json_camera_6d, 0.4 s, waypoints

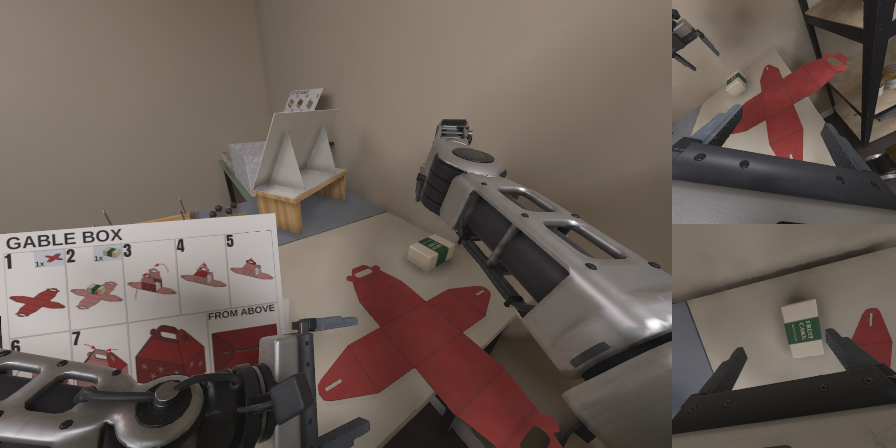R 293 -54 659, 11 76 64, 56 49 -67, 110. L 22 198 302, 78 16 60, 9 93 -36, 110. Base. Head -22 29. Camera 445, 0 -88 -48
{"right": {"position": [0.293, -0.054, 0.659], "rotation": [0.821, -0.433, 0.372, 0.560, 0.486, -0.671], "gripper": 0.110}, "left": {"position": [0.022, 0.198, 0.302], "rotation": [0.614, -0.339, -0.713, 0.093, 0.928, -0.361], "gripper": 0.110}, "base": [0.000, 0.000, 0.000], "head": [-0.385, 0.501]}

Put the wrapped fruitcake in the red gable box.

{"right": {"position": [0.302, 0.007, 0.658], "rotation": [0.856, -0.320, 0.405, 0.511, 0.412, -0.754], "gripper": 0.110}, "left": {"position": [0.022, 0.198, 0.302], "rotation": [0.614, -0.339, -0.713, 0.093, 0.928, -0.361], "gripper": 0.110}, "base": [0.000, 0.000, 0.000], "head": [-0.384, 0.501]}
